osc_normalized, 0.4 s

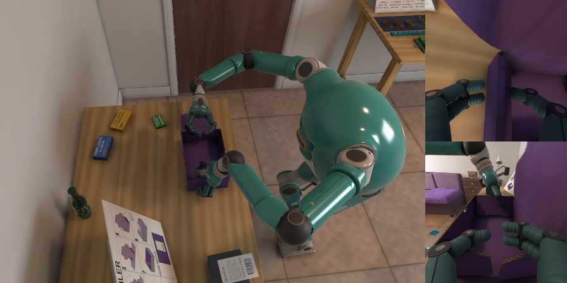R 547 -87 83, 1 97 -24, 100 1 9, 16, tips 0 -17 129, 12 16 130, -12 17 130. L 576 108 39, 47 -21 -86, 1 -97 25, 36, tips 0 29 131, 12 -25 131, -12 -25 131. Base. Camera 639 791 1172, -10 -61 -79, -99 12 3

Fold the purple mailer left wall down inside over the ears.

[0.000, 0.000, 0.000, 0.000, 0.000, 0.000, 0.73, 0.000, 0.000, 0.000, 0.000, 0.000, 0.000, 0.000, 0.000, 0.000, 0.019, 0.003, -0.124, 0.469, -0.032, 0.028, 0.45, 0.000, -0.008, -0.004, 0.000, 0.000, 0.000, 0.000, 0.000, 0.000, 0.000, 0.000, 0.000]
